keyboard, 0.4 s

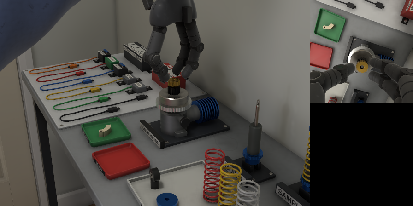R 36 375 908, 0 100 0, 75 0 66, 29, tips 0 -25 174, 15 27 177, -15 27 177. Camera 529, 0 45 90, 100 1 0

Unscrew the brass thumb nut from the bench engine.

> f13 x10 thumb 0 1 0 index 0 -3 0 middle 0 -3 0
